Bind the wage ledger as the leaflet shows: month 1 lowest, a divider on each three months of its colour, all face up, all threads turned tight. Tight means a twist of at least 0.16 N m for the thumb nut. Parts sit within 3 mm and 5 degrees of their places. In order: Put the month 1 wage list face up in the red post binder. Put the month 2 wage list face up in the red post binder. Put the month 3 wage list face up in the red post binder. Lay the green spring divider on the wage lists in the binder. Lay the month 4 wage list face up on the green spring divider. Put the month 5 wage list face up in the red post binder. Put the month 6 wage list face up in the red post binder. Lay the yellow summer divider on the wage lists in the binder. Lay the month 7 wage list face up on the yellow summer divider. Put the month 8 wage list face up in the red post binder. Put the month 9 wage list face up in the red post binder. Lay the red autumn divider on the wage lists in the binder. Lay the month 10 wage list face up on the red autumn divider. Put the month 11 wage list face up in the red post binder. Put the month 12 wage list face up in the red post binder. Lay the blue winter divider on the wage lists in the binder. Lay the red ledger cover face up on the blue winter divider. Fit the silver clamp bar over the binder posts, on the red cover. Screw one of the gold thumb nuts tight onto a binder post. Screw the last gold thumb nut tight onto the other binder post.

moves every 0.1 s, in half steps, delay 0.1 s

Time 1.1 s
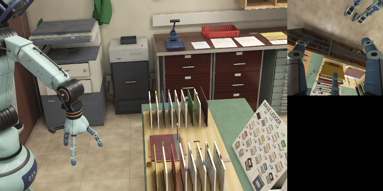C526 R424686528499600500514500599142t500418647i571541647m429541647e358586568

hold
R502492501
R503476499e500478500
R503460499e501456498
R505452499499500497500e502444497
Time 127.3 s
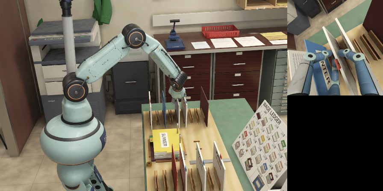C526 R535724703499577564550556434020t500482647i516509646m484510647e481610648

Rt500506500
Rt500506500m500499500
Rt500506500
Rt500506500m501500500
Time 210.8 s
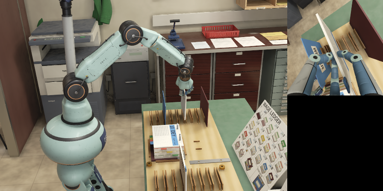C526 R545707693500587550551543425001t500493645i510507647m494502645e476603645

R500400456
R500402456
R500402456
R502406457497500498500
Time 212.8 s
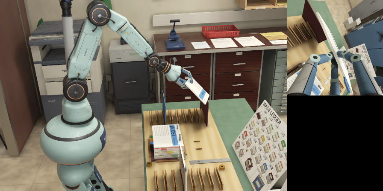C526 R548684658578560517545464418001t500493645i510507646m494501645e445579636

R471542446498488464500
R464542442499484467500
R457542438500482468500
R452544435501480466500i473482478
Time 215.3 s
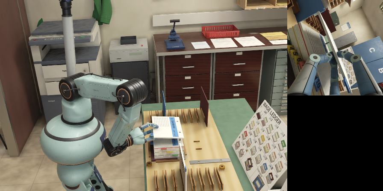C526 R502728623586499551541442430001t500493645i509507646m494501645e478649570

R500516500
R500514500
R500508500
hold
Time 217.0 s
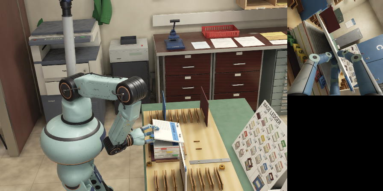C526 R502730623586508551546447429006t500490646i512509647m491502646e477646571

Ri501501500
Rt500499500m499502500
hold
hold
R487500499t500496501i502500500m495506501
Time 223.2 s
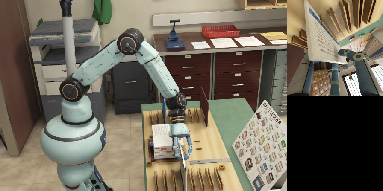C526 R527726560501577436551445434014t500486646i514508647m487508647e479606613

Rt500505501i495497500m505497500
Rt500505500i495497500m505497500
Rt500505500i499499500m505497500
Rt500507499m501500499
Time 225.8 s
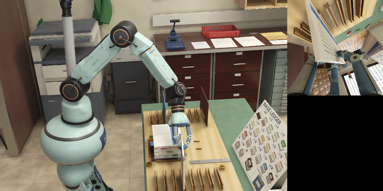C526 R527707563501577436551445434001t500493646i510506647m494501645e469595617

R500404544
R500404544
R501404542
R501406542501500498500
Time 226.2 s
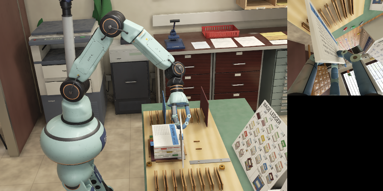C526 R527684573501577436551445434001t500493646i510506647m494501645e458585623

R503426534511498493500
R505448526522496485500
R506472517528494479500
R505490512527492477500
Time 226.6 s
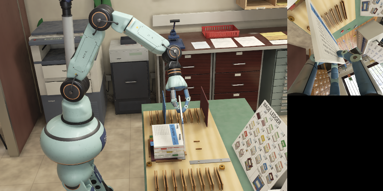C526 R528675579511585448548449428001t500493646i510506647m494501645e446579624

R507502508526492476500
R507510508524492475500
R507518511523492472500
R506524513522494471500
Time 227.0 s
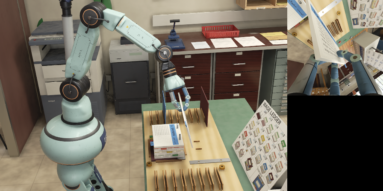C526 R530677582530589465543455422001t500493646i510506647m494501645e439576623

R504530514518494469500
R504534516515494467500
R504540521512496463500
R502544524509496464500
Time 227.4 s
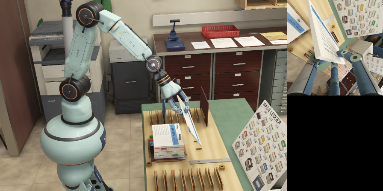C526 R532684586552582477535455418001t500493646i510506647m494501645e437576622

R502546529508498463500
R502546536505500464500
R501546542502504464500
R501542549500508465500
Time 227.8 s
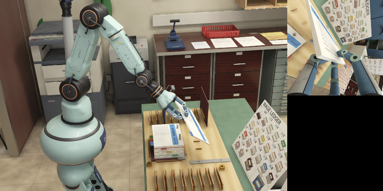C526 R533695594574564479519450416001t500493646i510506647m494501645e444578620

R500538556497514466500
R497536561492518465500
R492534565489520468500
R486530568487520471500
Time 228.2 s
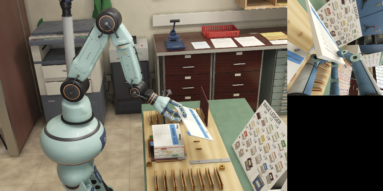C526 R532701605582546467498444417001t500493646i510507647m494501645e461587627

R476526569486520473500
R468524567486520473500
R457524565484522472500
R447526567484522472500
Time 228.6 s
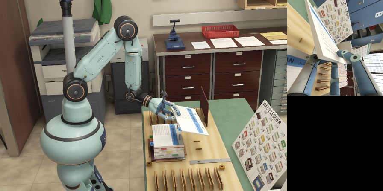C526 R525706619583525450475438426001t500493646i510507647m494501645e475603649

R436530567484520472500
R428536560484516472500
R425542545487512479500
R432546530490510485500
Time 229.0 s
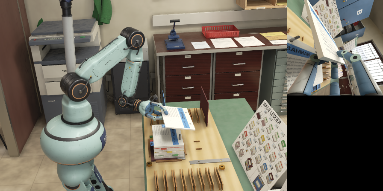C526 R510713631579504439455437437001t500493646i510507647m494501645e478625677

R451542513
R468534502
R485518498
R497506498
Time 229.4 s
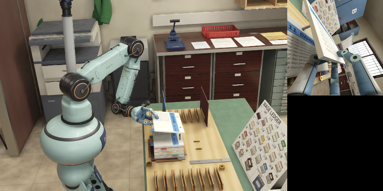C526 R502719632578500437451437440001t500493646i510507647m494501645e476636686

hold
hold
hold
hold
R500514500501502498500
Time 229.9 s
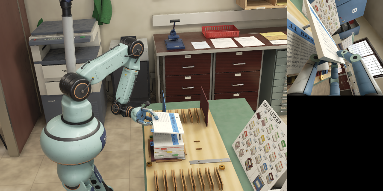C526 R502719632578501437451437440001t500493646i510507647m494501645e476636686

R500526500502504497500
R500528500
R500526500503502499500
R500522500
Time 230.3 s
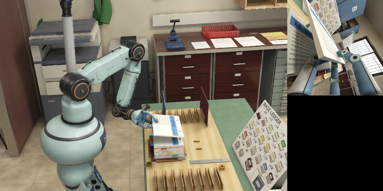C526 R502726632576501435449439440001t500493646i510507647m494501645e477642687

R500518500
R500514500
R500514500
hold
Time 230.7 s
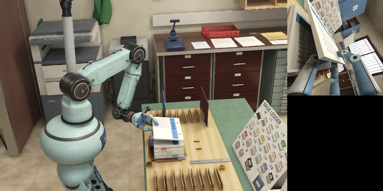C526 R502729632576501435449439440001t500493646i510507647m494501645e478646688

R500502500
hold
hold
R500496500499500502500
R501492498499500506500
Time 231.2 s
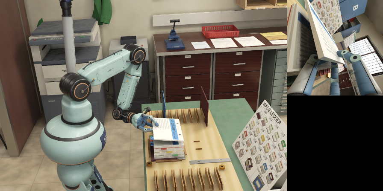C526 R502729632576501435449438440001t500493646i510507647m494501645e478646688

R501492498500500507500
R500494500501500505500t500516490i477486483m520490485
Rt500506497i491495496m507496496
R500498500t500499500i501500500m499500500
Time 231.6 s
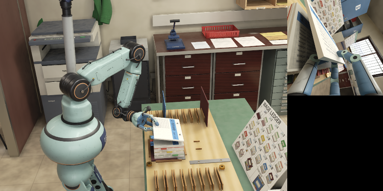C526 R503728632576505435452436439001t500493646i510507647m494501645e478642687

Rt500497500i503502500m497502500
Rt500495500i504502499m496503500
Rt500495500i504502499m495504501
Rt500494500i502501499m495505501
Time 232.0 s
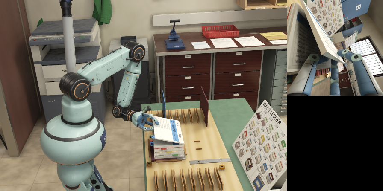C526 R502728632576505435452436439010t500487646i514509647m490503645e478642687

Rt500495500i500500499m496504501
Rt500496500i499499500
Rm499502501
Ri499499500m501501500
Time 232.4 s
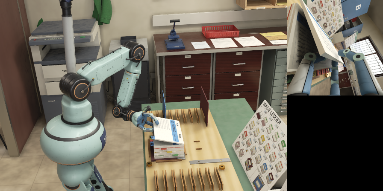C526 R502728632576505435452436439017t500482646i514508647m486507646e478642687

Rt500504498i495497497m505499498
Rt500505498m506498497
Rm505498498
R488500500t500501500i499500500m502500499
R474500501t500497501i504502501m497503501
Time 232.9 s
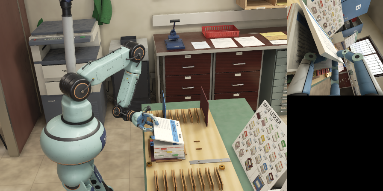C526 R502728632576505435452436439010t500486645i511506645m489505645e477642688

R467502501t500494502i506504502m494505502
R465504500m493505502
R459500499t500496501
R458490501
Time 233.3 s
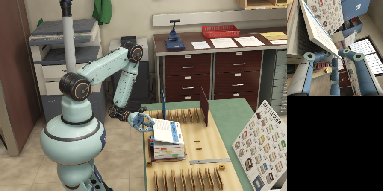C526 R494728632576505435452436439024t500479647i517510647m483510647e473645694

R475458506501500503500m499501500
R496430514504500505500
R521434535514496513500t500501500
R540454558521490519500
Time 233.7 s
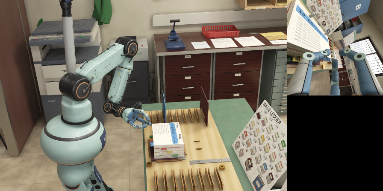C526 R491718634576509436455437437025t500479647i517510647m482510647e465627693

R548468565525488521500
R545476561524488523500
R539480555524486523500
R535482551526484522500
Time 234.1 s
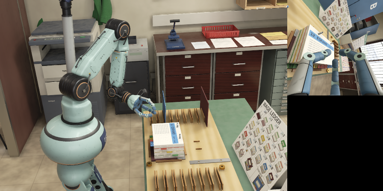C526 R501712648578532446471442424025t500480647i517510647m482510647e457603681

R531484546526482522500
R527484541524482523500
R525484540524482523500
R522484538524482523500
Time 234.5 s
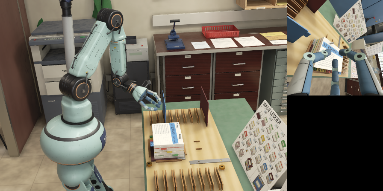C526 R507710659576554464490454412025t500480647i517510647m482511647e450589666

R520486537524480523500
R517486538526480522500
R516486537526480522500
R514488536524480523500
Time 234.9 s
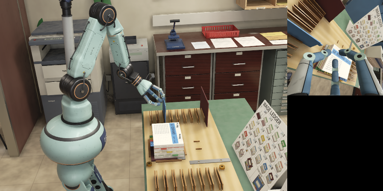C526 R511707669568572488512473404025t500480647i517510647m482511647e444581654

R514488536523482525500
R513488538523482525500
R513488538524482523500
R511490537524482523500
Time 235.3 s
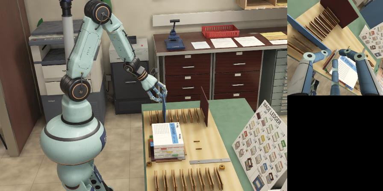C526 R513705677556582507526490404025t500480647i517510647m482511647e441578647

R509490536524480523500
R509488536524480523500
R508490535523482525500
R508492535521482524500
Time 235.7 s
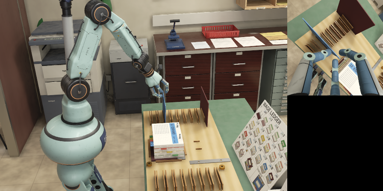C526 R514703685539588528539512409025t500480647i517510647m482511647e444579644

R508496535521480524500
R509498533523480525500
R508504530523480525500
R506514529521480524500
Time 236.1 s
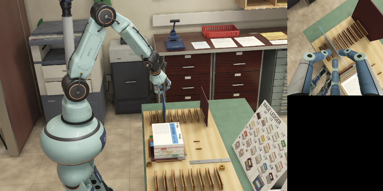C526 R515702693517587546547533419025t500480647i517510647m482511647e452583644

R504534525518484520500
R505552519514488515500
R503554511508492509500
R501542503
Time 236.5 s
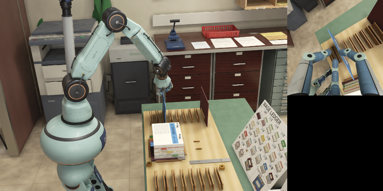C526 R516710698500582557550549429025t500480647i517510647m482511647e465592646

R498522499
hold
hold
hold
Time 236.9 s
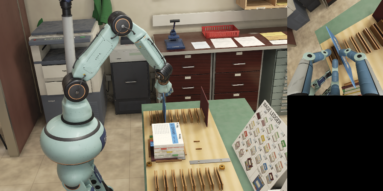C526 R515714698499582557550550430025t500480647i517510647m482511647e466593646

R503512499
R504526500
R504532500
R503530499t500501500i499499500m501499500
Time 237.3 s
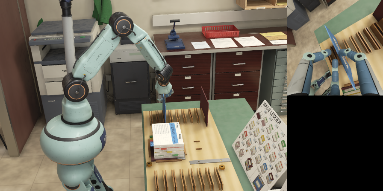C526 R516718698499582557550550430025t500480647i517510647m482511647e469596647

R500526500t500507498i492495497m507496497
R500524500t500503500i498498500m503498500
R500524500t500508496i490494495m510494495
R500520500t500499501i501501501m498501501
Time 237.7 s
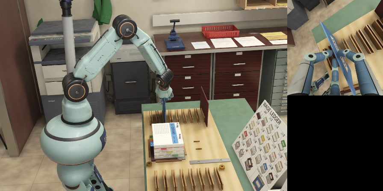C526 R516724698499582557550550430015t500484646i513508646m486508646e472599648

R500512500i502501501m499501501
hold
hold
Rt500505500i497498501m503498501
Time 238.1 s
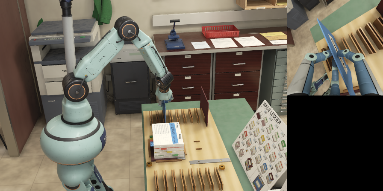C526 R516726698499582557550550430017t500483647i514508646m486508646e473600648

hold
Rt500506500i496498500m504497500
Rt500505500i495497500m505497500
Rt500505500i495497500m505497500
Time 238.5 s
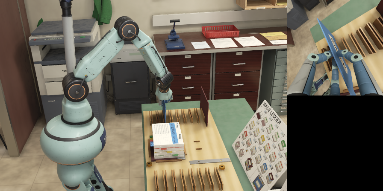C526 R516726698499582557550550430008t500489647i511506647m489506647e473600648

Ri497498500m505497500
Rt500500499i499500499m506497499
Rt500506497i491495495m507496496
Rt500515491i480488486m517491487
Rt500523486i471483477m525487479
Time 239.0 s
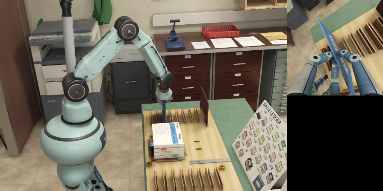C526 R516726698499582557550550430000t500493646i509505647m494503646e473600648

Rt500523485i470482475m526486478
Rt500521486m526486478
Ri471482476
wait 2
R500480500
R498456499
R499430495
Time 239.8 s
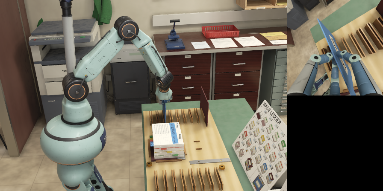C526 R516721698499582557550550429000t500494646i508505647m494503646e471598647

R500412488500500500500
R499406474
R499402462t500521486
R499402458
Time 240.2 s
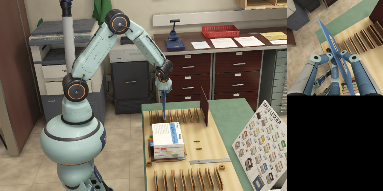C526 R516704694500582557550550429000t500494646i508505647m494502646e459587642

R500402456
R500400456498500499500
R502406457495500497500
R508430463487502490500
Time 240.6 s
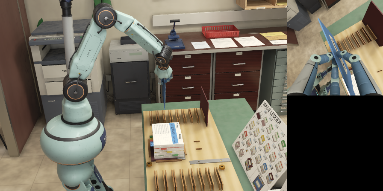C526 R516683684501582557551548429000t500494646i508505647m494502646e445579636

R513458470479504481500
R515484479473504475500
R515500483471504474500
R515512483474504473500
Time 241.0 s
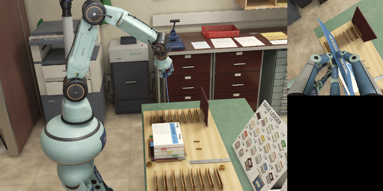C526 R519676678515589542554528421000t500494646i508505647m494502646e436575635

R516518481478504471500
R516524481479504469500
R517532480480504467500
R518538478485502466500
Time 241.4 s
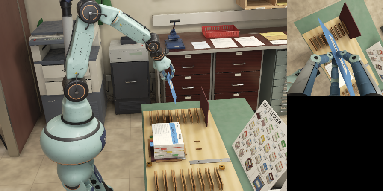C526 R523680673535590526555503417000t500494646i508505647m494502646e433574636

R517542475489500463500
R514544471490500462500
R514548469490500462500
R513548461493498464500
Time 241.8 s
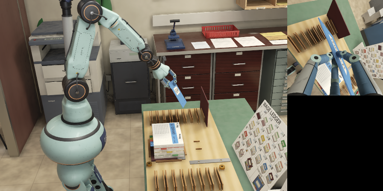C526 R528689668559579519553481417000t500494646i508505647m494502646e437575637

R513546454495494465500
R512542447498490464500
R511540442501486463500
R505536436504482465500
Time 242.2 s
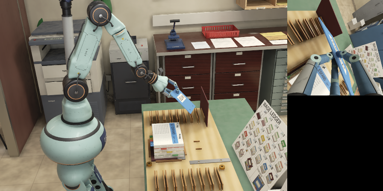C526 R531698658576561522551465421000t500494646i508505647m494502646e451581636

R500532433506480469500
R489528431510478471500
R479524430510478471500
R462522429513478470500
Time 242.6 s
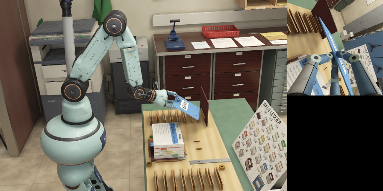C526 R530704644583542537554458427000t500494646i508505647m494502646e468593620

R445524431513478470500
R430528434513480470500
R421530440513482473500
R420538454510486478500
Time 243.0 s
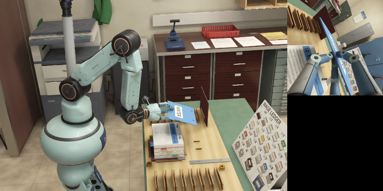C526 R515709629582517554555453431000t500494646i508505647m494502646e475612592

R428544469507492483500
R447540488
R466532499
R485520503
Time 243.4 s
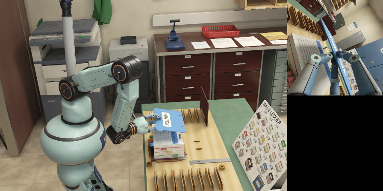C526 R503717625581509557554452431000t500494646i507505647m494502646e474628575

hold
hold
hold
hold
hold
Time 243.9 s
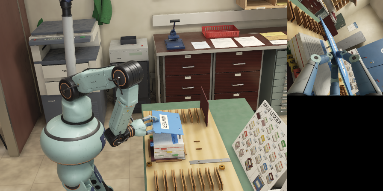C526 R502718625581509558554452431000t500494646i507505647m494502646e474629575

R500502500
hold
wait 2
R501512498
R501526498497498501500
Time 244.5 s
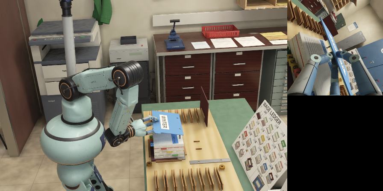C526 R502718625581509558554452431000t500494646i507505647m494502646e475631574

R499528497
R498524499
R500520500
R502516501
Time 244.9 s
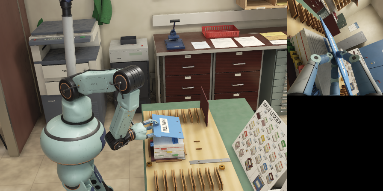C526 R502724625581510558555451432000t500494646i507505647m494502646e476636573

R500514500
R500514500499502502500
hold
R500502500500500500500
